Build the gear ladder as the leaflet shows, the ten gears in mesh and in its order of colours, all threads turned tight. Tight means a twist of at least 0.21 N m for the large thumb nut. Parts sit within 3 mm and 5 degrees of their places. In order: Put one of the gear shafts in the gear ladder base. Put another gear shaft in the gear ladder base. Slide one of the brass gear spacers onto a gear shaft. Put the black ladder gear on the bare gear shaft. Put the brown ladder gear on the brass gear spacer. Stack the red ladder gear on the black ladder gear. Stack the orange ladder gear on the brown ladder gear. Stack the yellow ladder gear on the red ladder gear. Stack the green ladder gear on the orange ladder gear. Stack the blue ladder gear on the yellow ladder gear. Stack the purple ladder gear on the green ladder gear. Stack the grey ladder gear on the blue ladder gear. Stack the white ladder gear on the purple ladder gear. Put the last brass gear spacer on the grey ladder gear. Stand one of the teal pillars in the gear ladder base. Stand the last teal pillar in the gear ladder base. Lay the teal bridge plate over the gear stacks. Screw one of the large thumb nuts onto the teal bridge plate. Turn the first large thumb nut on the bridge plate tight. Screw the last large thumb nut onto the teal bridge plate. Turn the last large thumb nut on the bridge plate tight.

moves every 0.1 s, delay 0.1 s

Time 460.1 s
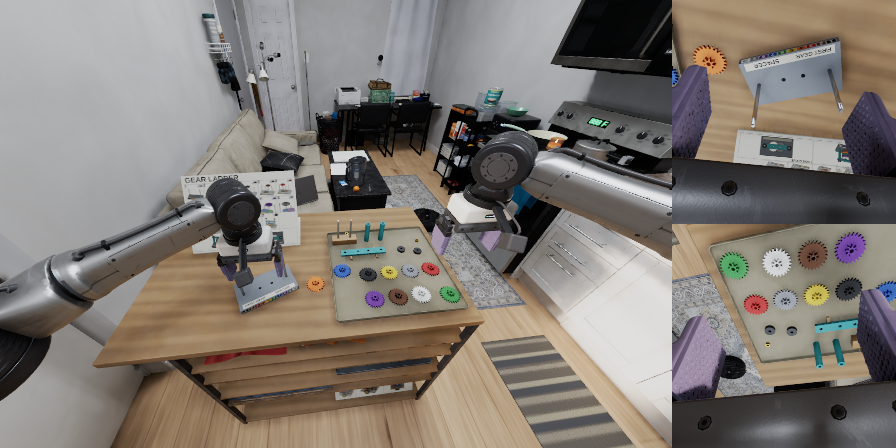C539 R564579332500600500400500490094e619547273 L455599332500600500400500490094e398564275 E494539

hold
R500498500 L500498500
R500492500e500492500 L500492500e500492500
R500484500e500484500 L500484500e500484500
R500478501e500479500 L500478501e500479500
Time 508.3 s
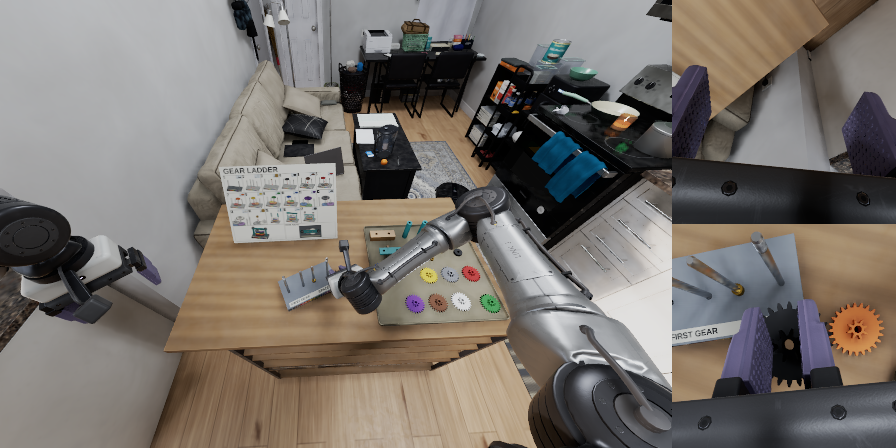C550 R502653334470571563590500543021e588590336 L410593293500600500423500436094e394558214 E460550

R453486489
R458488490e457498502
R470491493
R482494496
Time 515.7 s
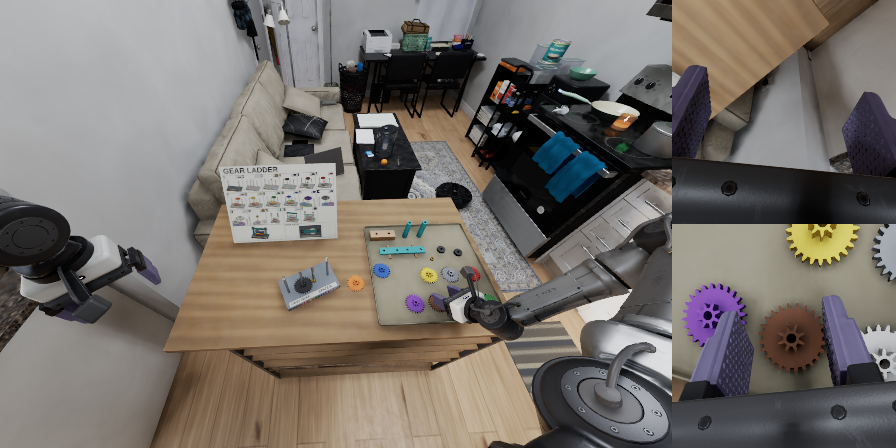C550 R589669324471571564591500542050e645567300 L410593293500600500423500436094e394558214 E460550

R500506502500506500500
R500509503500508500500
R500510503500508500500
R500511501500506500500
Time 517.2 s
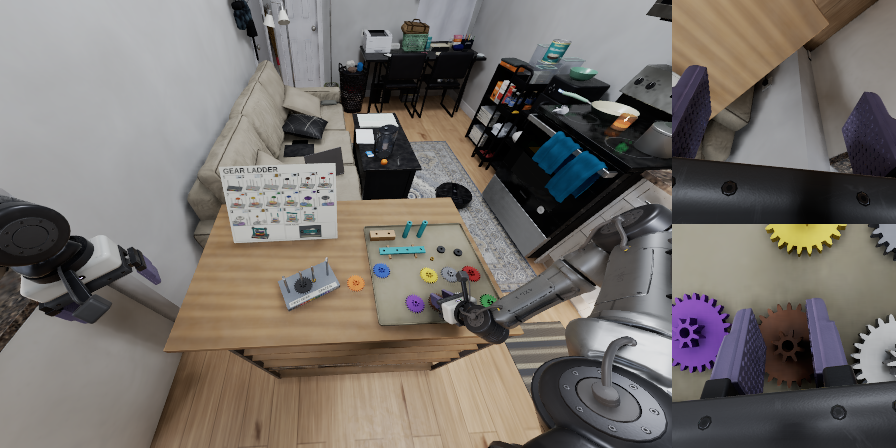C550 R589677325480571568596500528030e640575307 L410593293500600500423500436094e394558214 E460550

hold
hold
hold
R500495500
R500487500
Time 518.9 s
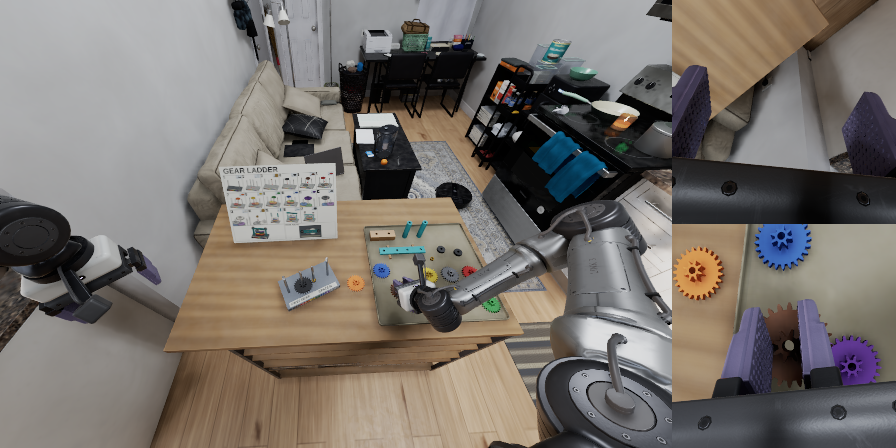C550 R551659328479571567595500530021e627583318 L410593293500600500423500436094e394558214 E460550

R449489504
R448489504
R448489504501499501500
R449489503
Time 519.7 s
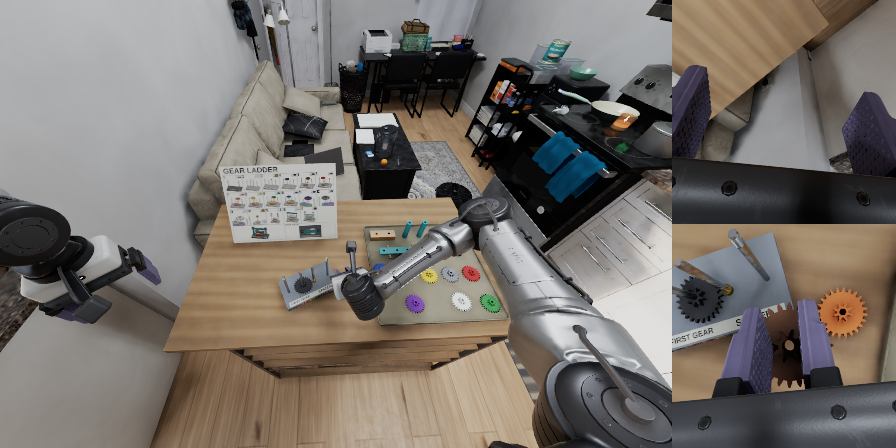C550 R506649332478571567595500531021e588595335 L410593293500600500423500436094e394558214 E460550

R465492502
R477495502500499500500
R488498501
hold
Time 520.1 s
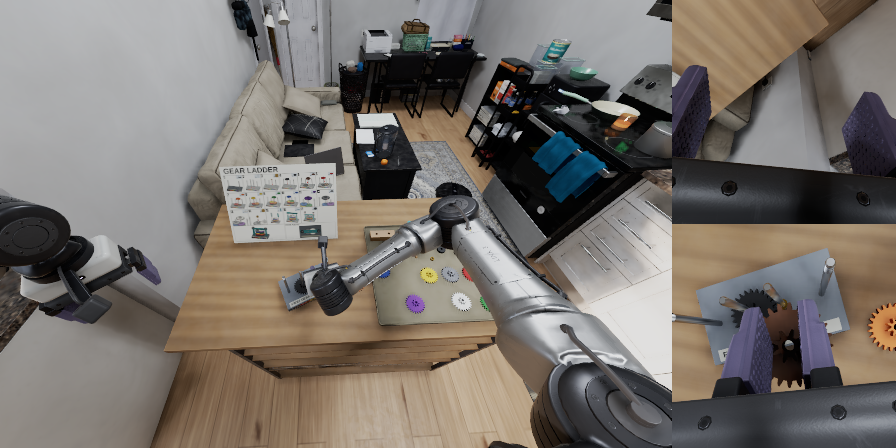C550 R491646333478571567595500532021e573596337 L410593293500600500423500436094e394558214 E460550

R499499500
hold
hold
R496500508
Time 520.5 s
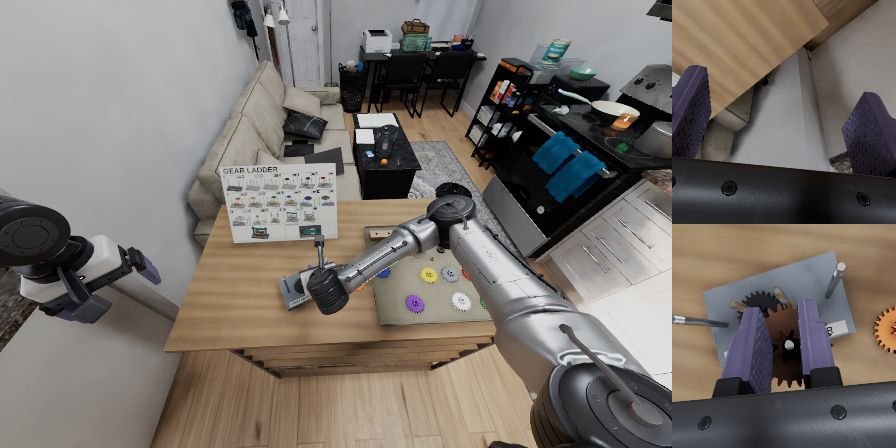C550 R489645333477571567595500532021e572596337 L410593293500600500423500436094e394558214 E460550

R491501517
R488501523
R488503524e495494502
R493505516
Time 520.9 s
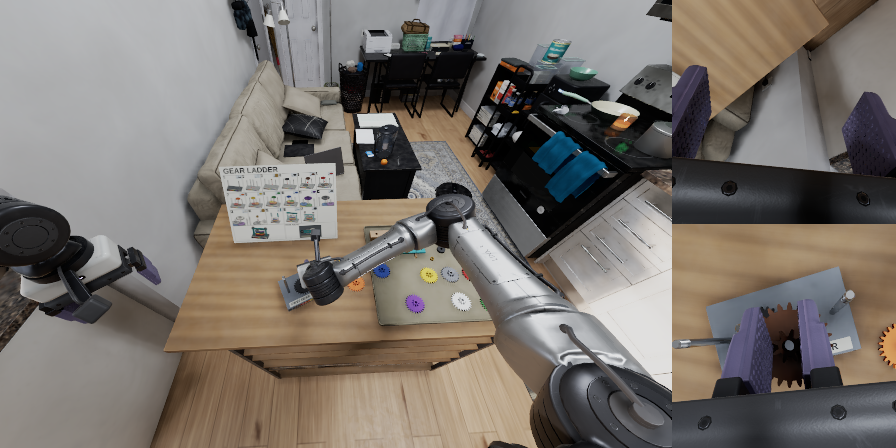C550 R486646339478571567595500532021e571595337 L410593293500600500423500436094e394558214 E460550

R497507506
R500507500
R500506499
R500503500
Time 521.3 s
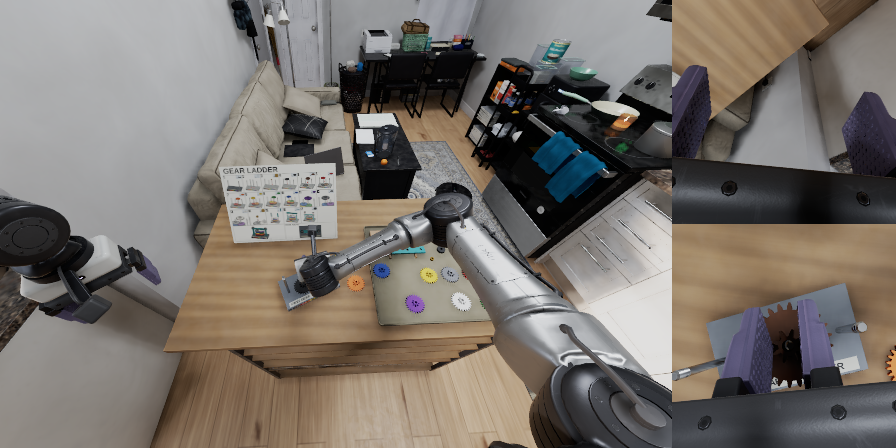C550 R484648344477571567595500532021e570595337 L410593293500600500423500436094e394558214 E460550

hold
hold
R500508500
R499517500
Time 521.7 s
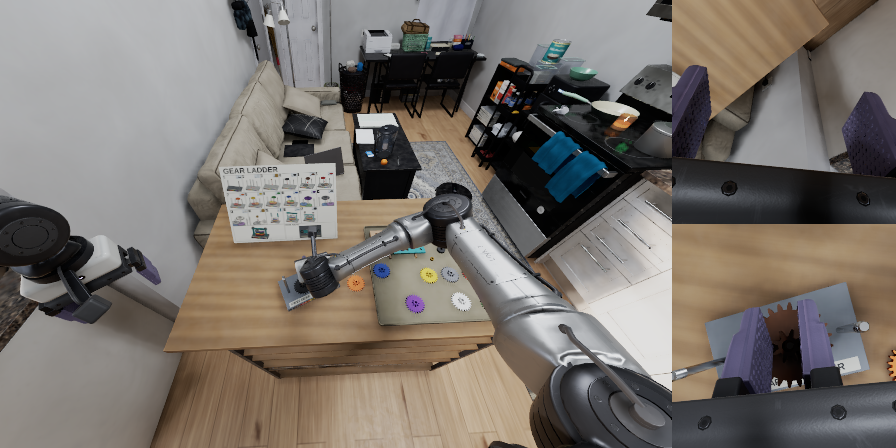C550 R484649344477571567595500532021e570595337 L410593293500600500423500436094e394558214 E460550

R499525500
R500529500
R501531500
R500528499
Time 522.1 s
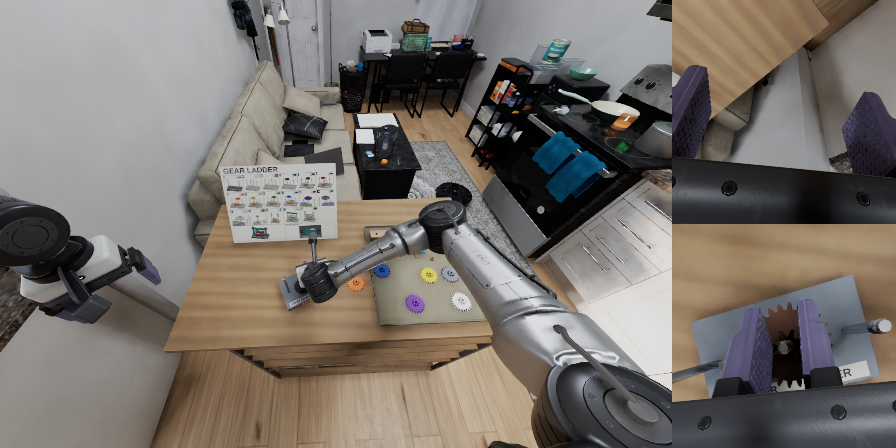C550 R484659344478571567595500532021e569600335 L410593293500600500423500436094e394558214 E460550

R500522499
R500515500
R501511501
R500508500
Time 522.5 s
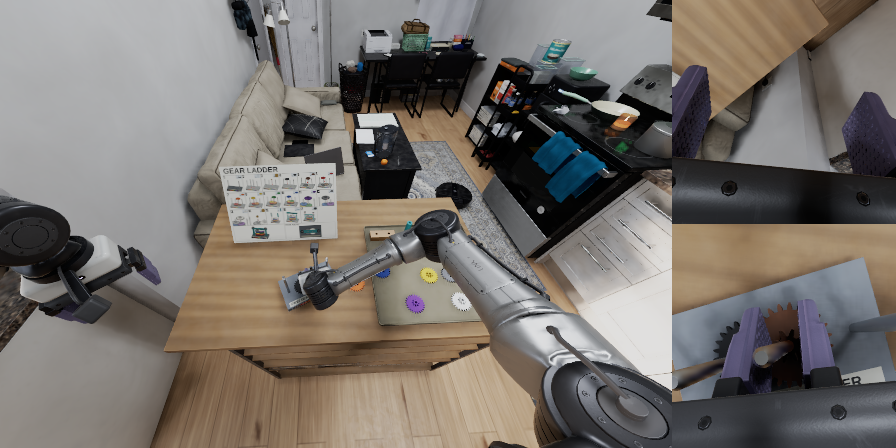C550 R484669344477571567595500532021e567605333 L410593293500600500423500436094e394558214 E460550

hold
hold
R500500500
hold
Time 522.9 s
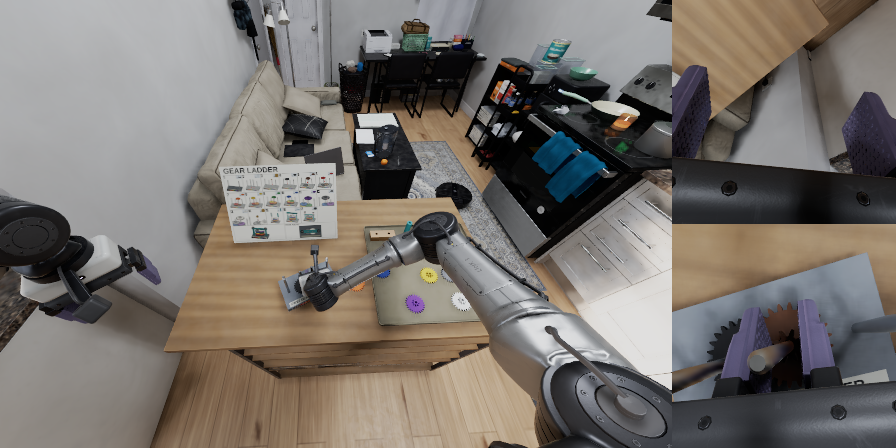C550 R484671344477571567595500532021e567606333 L410593293500600500423500436094e394558214 E460550

hold
R500500500500500500510
hold
hold
hold
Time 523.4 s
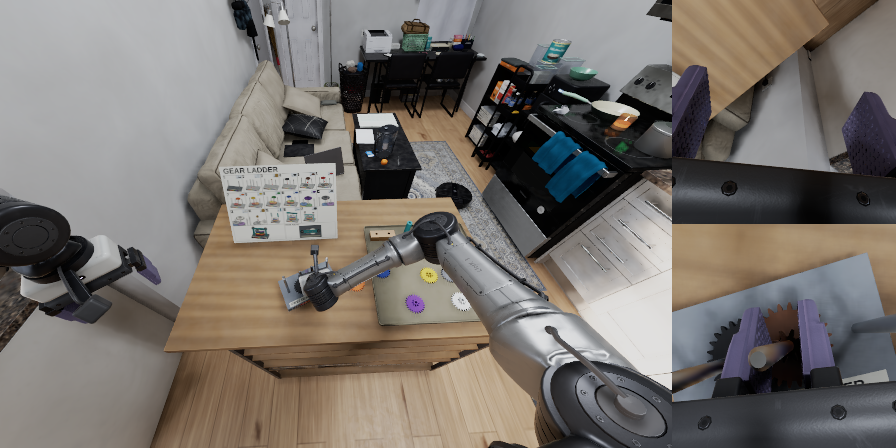C550 R484671344477571567595500532025e567606333 L410593293500600500423500436094e394558214 E460550

hold
hold
R501499499
R503493494
R506486488
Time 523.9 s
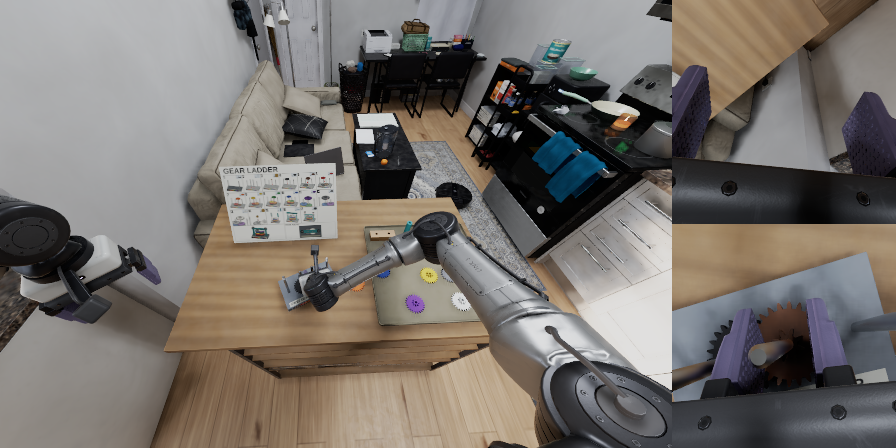C550 R484671343477571567595500532031e567606333 L410593293500600500423500436094e394558214 E460550

R508481483
R512480482
R521485487
R533492495500501500519
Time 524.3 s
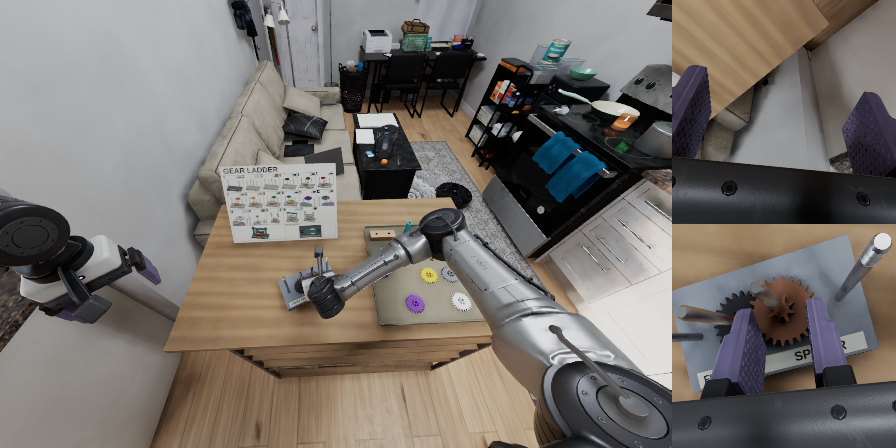C550 R489663336477571567595500532031e570604334 L410593293500600500423500436094e394558214 E460550

R544498501e539489500
R551502505500502500500e545487498
R554503507500502500500
R554504507500502500500
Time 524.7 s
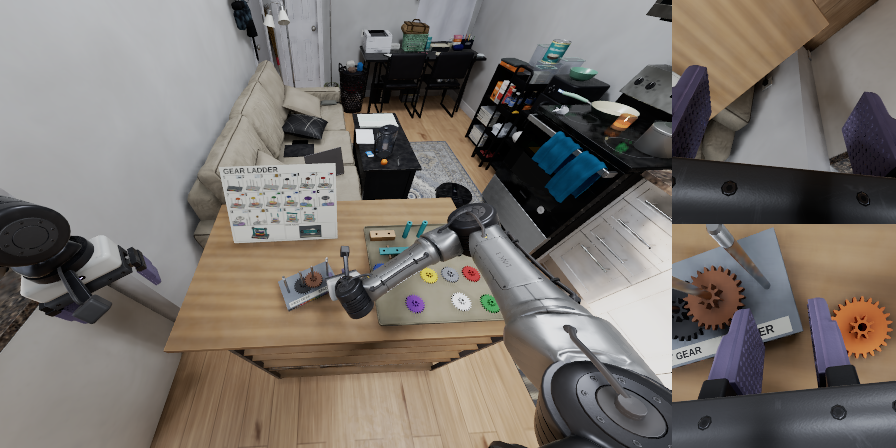C550 R509662337479571567595500530038e586600334 L410593293500600500423500436094e394558214 E460550

R554504507500502500500
R553504508500502500500
R553504508500502500500
R554504507500502500500
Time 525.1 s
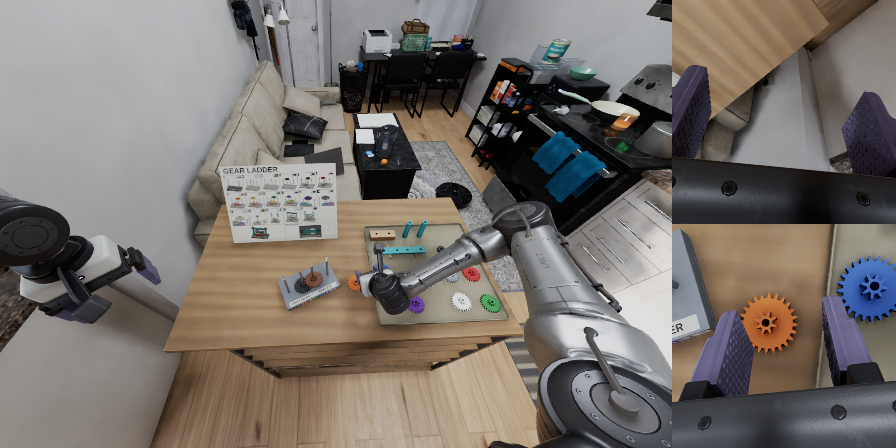C550 R532664340480571568596500527050e608593328 L410593293500600500423500436094e394558214 E460550

R554504506500502500500
R554504507500502500500
R554504508500502500500
R554503508500502500500
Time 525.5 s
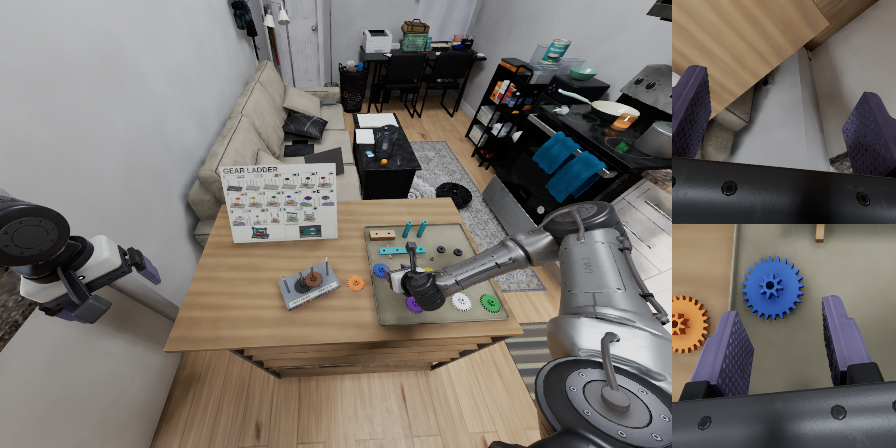C550 R556665343482571568597501524050e627584319 L410593293500600500423500436094e394558214 E460550

R554503507500503500500
R554504507
R553504507500502499500
R554503507500502500500
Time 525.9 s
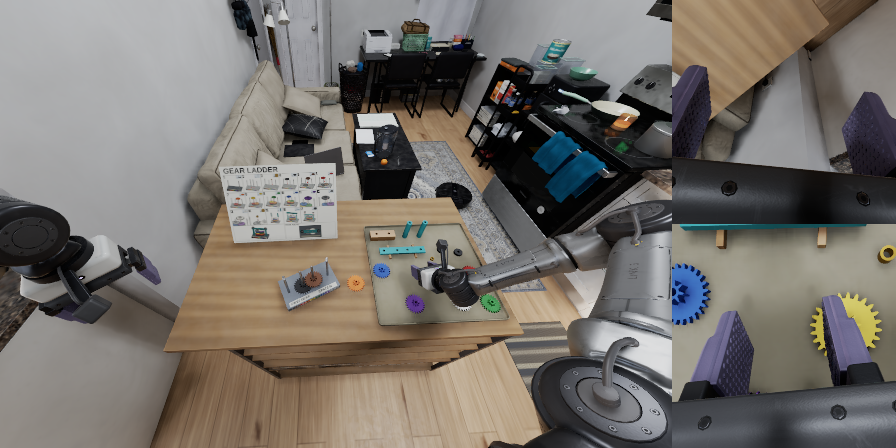C550 R580667346485571569598500521050e639573309 L410593293500600500423500436094e394558214 E460550

R554503507500502500500
R554504507500502500500e514485482
R553504507500502500500e512490482
R552504507500502500500
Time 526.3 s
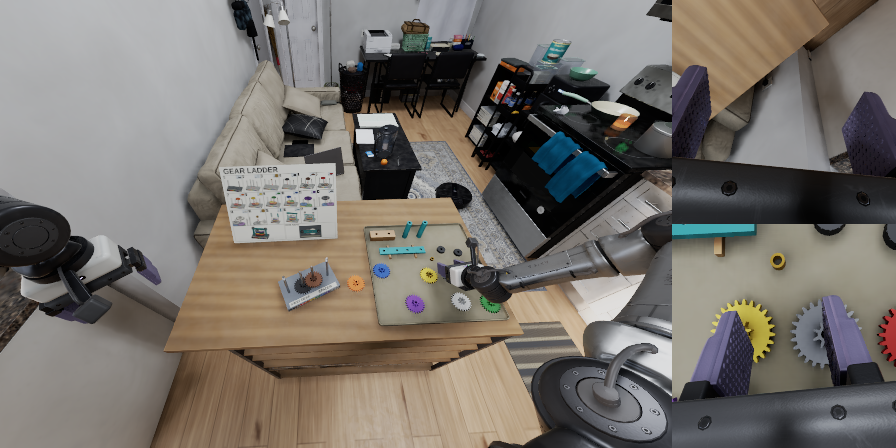C550 R603669348487571569598501518050e645565300 L410593293500600500423500436094e394558214 E460550

R551503506500502499500
R545502505500502500500
R532502504
R519502503500501500500
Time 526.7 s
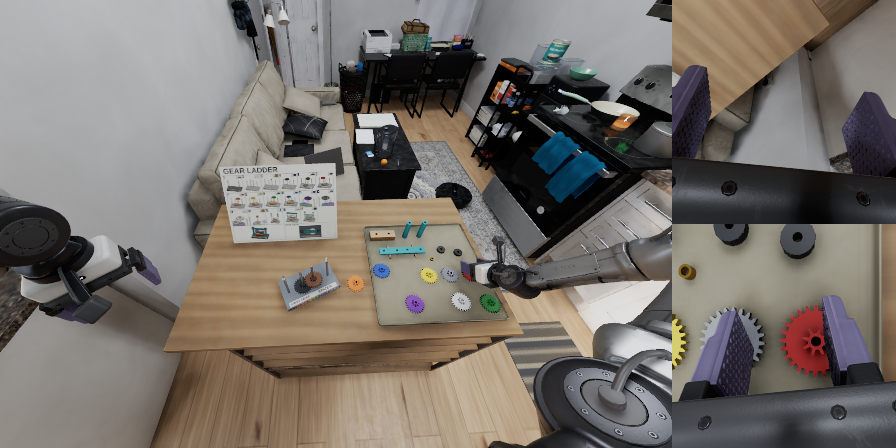C550 R624670351488571570599501516050e649562294 L410593293500600500423500436094e394558214 E460550

R508501502
R502500501
hold
hold
R499505500501500499481
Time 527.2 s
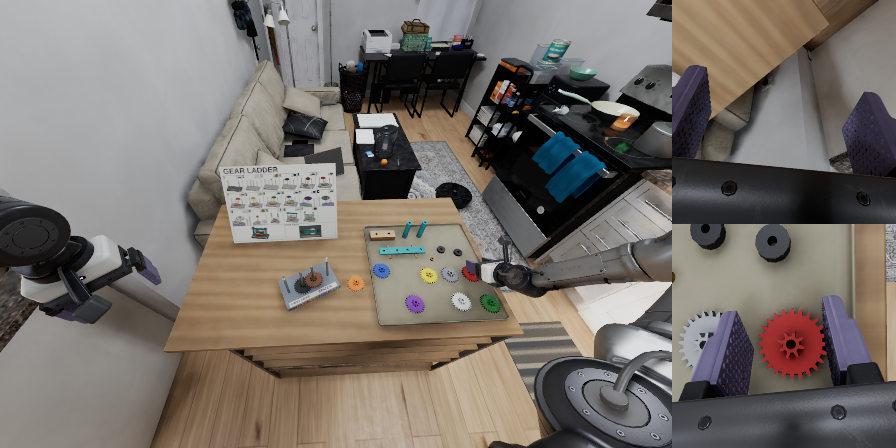C550 R628670351489571570599501515050e649562293 L410593293500600500423500436094e394558214 E460550

R499509500
R499512499
R500513499500501500500
R500511500
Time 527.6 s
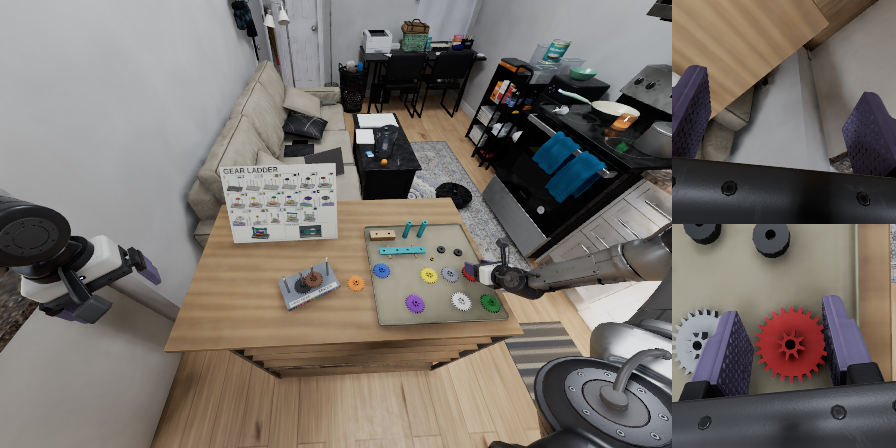C550 R627674351489570570599500515050e648564296 L410593293500600500423500436094e394558214 E460550

R500508500
hold
R501501500
R500501500500500500469
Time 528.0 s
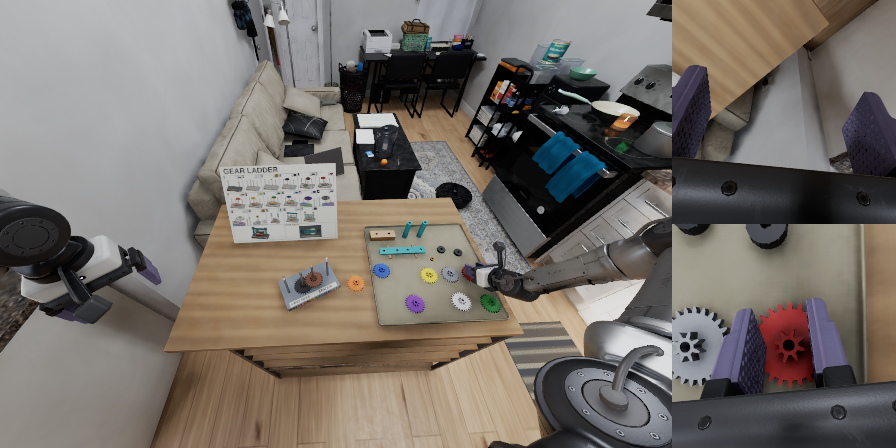C550 R627677351490570570599500515031e646567299 L410593293500600500423500436094e394558214 E460550

R500501500
R500500500
hold
R500499500
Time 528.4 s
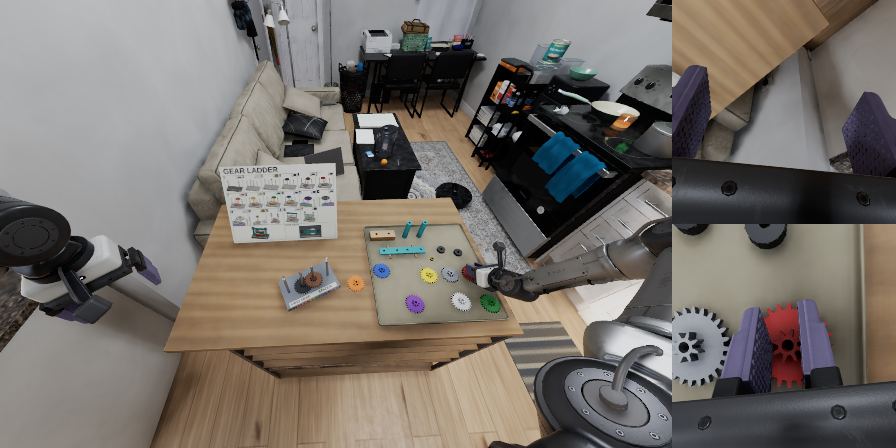C550 R627677351490570570599500515021e646567299 L410593293500600500423500436094e394558214 E460550

R499493500
R495486499
R481483497500499500500
R466484494
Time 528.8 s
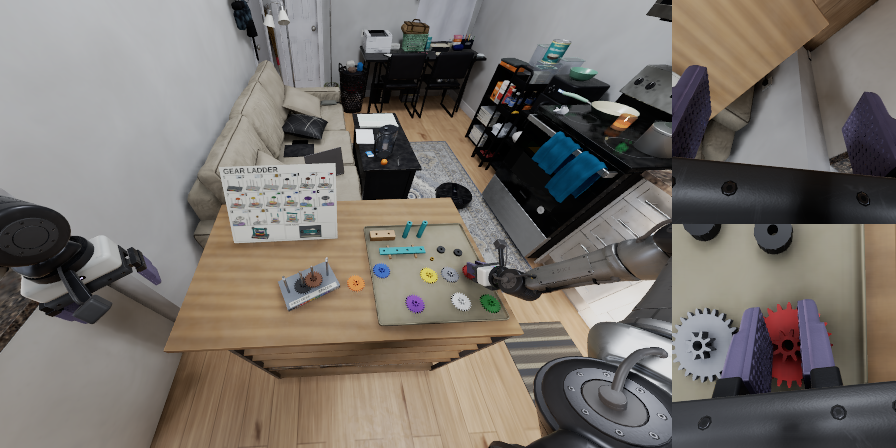C550 R626673351490570570599499514021e647565297 L410593293500600500423500436094e394558214 E460550

R454487493500498500500
R449490492500497500500
R448492492
R448492492500498500500
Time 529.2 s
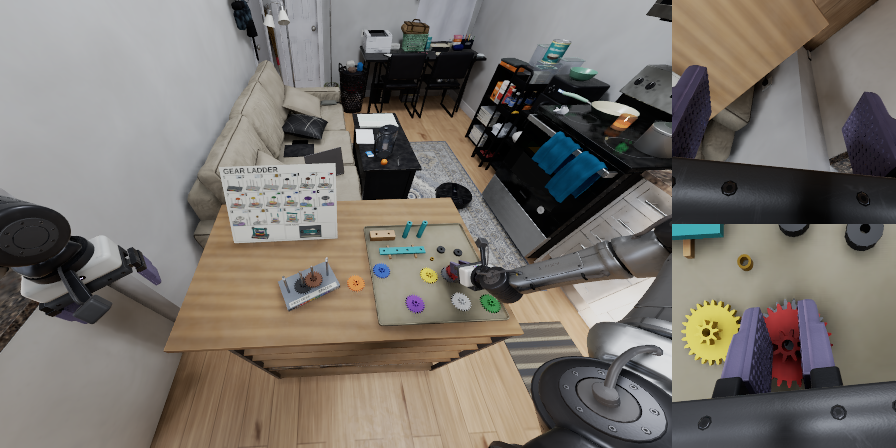C550 R606668348488571570598499518021e647563298 L410593293500600500423500436094e394558214 E460550

R448491492500497500500
R448491492500497500500
R448491492
R448491492500498501500
